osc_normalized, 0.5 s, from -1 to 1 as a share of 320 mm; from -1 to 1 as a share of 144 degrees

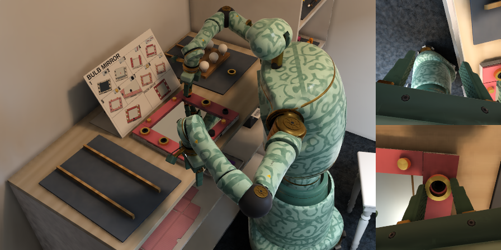R 487 -240 846, 15 -5 -99, -28 -96 0, 37. L 425 315 929, 1 0 -100, 49 -87 1, 72. Base. Camera 322 1254 2029, 9 -73 -68, -100 -7 -5

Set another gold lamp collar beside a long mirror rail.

[0.000, 0.002, -0.028, 0.000, 0.000, 0.000, 1.00, 0.000, 0.000, 0.000, 0.000, 0.000, 0.000, -0.31, 0.000, 0.000, 0.000]
